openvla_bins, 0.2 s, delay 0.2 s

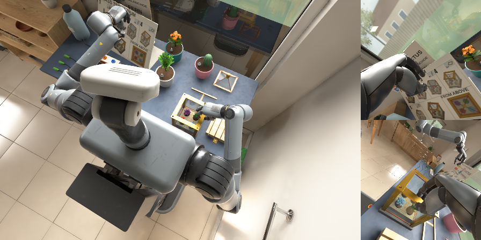R 114 -17 975, -22 24 94, -88 -47 -8, 15, tips 17 31 123, 25 63 125, 6 63 125, -14 43 57. L -276 -482 967, 0 -1 100, -34 94 1, 18, tips 16 -30 123, 25 -64 124, 6 -64 125, -13 -40 66. Base. Camera 1924, 3 -34 -94

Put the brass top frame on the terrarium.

128 128 129 126 131 127 2 128 128 128 128 128 128 128 128 128 128 128 128 128 128 128 128 128 128 48 128 128 128 128 128 128 128 128 128 128 128 128 128 128 128
